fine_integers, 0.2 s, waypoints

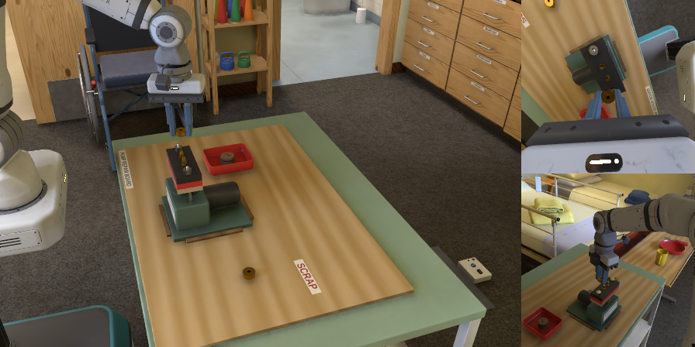R 468 -159 221, 0 -1 -100, -95 30 0, 23. Base. Camera 367 -1162 746, 23 81 -54, 96 -27 0
46807,-15871,22064,18570,-25265,116,2300,0,0,0

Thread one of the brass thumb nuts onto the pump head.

46115,-14197,20147,18187,-25558,-66,0,-5,0,0
